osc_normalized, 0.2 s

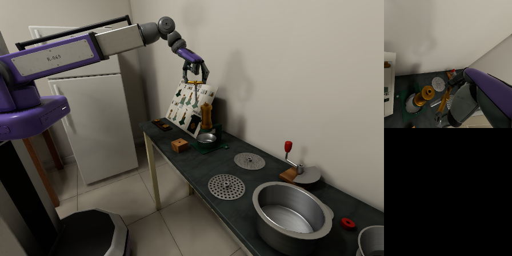R 757 -31 332, 0 1 -100, 84 -54 0, 62, tips 15 8 122, 23 81 123, 7 90 123, -8 29 64, -17 31 56. Base. Camera 594 -784 447, 17 90 -40, 98 -20 -3

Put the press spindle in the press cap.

[0.098, -0.004, 0.102, 0.001, 0.006, -0.231, -0.02, 0.000, 0.000, 0.000, 0.000, 0.000, 0.000, 0.000, 0.000, 0.000, 0.000, 0.000, 0.000, 0.000, 0.000, 0.000, 0.000, 0.000, 0.000]
